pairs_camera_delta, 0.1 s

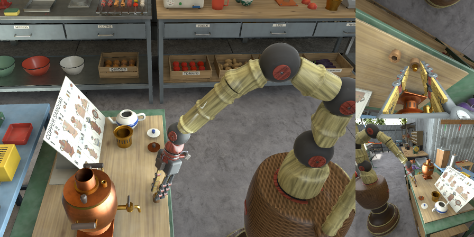R -79 285 1213, -30 84 45, 57 54 -62, 32. Camera 1072, 3 -76 -65

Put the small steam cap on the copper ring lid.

position x=+0 y=+2 z=+1 rotation rx=+0.0 ry=+0.0 rz=+0.1
